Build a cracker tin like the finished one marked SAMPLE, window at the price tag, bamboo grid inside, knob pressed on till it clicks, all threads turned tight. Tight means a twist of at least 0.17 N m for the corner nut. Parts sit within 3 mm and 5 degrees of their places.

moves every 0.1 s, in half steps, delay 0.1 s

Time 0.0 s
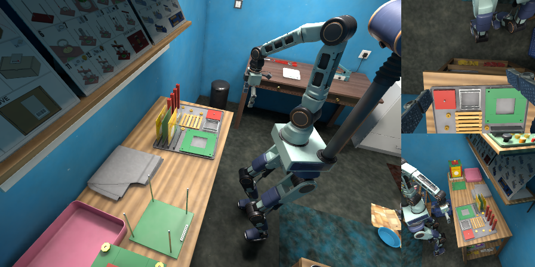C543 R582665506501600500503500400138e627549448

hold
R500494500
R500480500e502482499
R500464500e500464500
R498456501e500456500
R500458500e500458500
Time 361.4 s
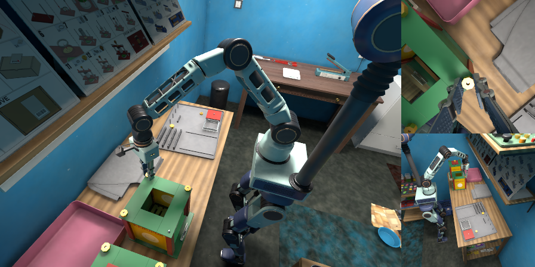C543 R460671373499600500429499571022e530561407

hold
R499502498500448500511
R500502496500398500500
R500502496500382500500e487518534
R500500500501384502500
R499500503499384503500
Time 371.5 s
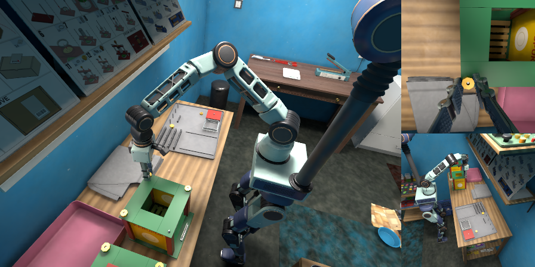C543 R460672373499600500473500404023e524571424

R501502497498618496500
R500502496498616496500e507480471
R500502496501616497500
R500504496501616497500e508482468
R500504496501616497500
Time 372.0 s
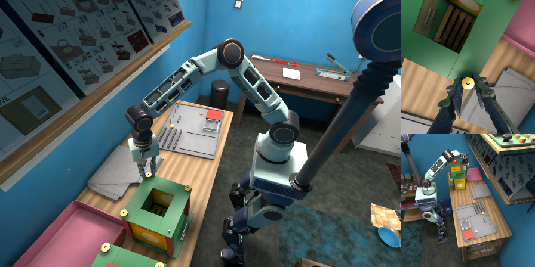C543 R460672373500600500402500481023e526565416

R500504496499616498500
R500504496499616498500e509486470
R500504496499600498510
R500504496500518500500
R501504497500430500500
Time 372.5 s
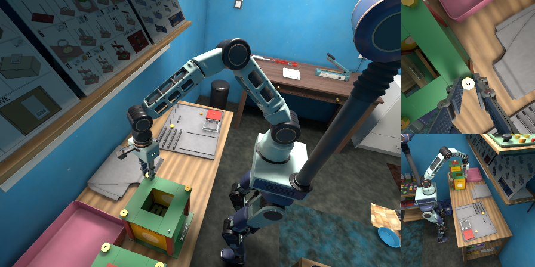C543 R460672373500600500418500557031e529562409

R500504500500390500500e487520534
R500504504501384502500
R500504504501380502500e489520538
R500504504501382502500
R497502504499382503500
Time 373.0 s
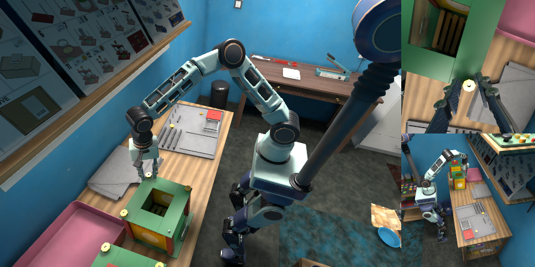C543 R460672372500600500411500455034e526566417

R499502503499384503500e487526539
R498502501499384503500
R497502504501384502500
R498502501501386502500e487530530
R500500500501384502500
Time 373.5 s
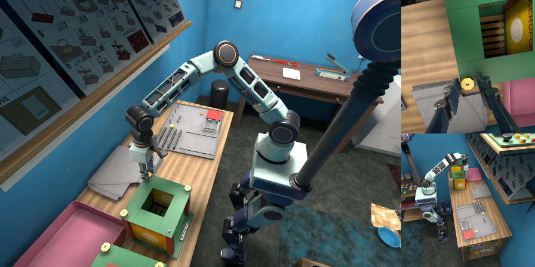C543 R460672373500600500500500400034e523573427

R499502498499384503500
R497502499499384503500e488534529
R500500500499384503500
R498500501501386502500
R502502499501384502500e488534520
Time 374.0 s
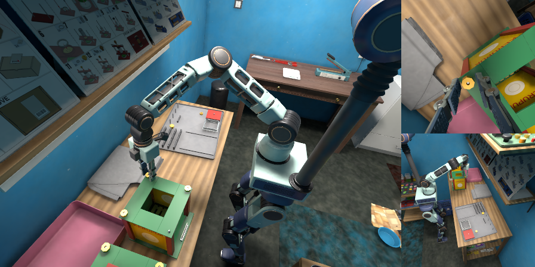C543 R460672373500600500589500454034e520581433

R500500500501382502500
R499500503498384501500e490534519
R500500500498384501500
R500502500499384503500e490532515
R500500500502384504500
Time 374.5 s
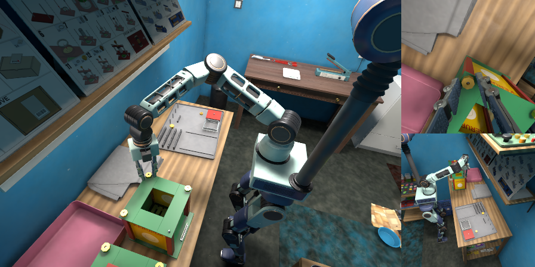C543 R460672373500600499580500559034e517590438

R500500500502384504500e492530511
R502500499499402503476
R501502502500484500500
R500500500501568497500e503484494
R499500498501608497500
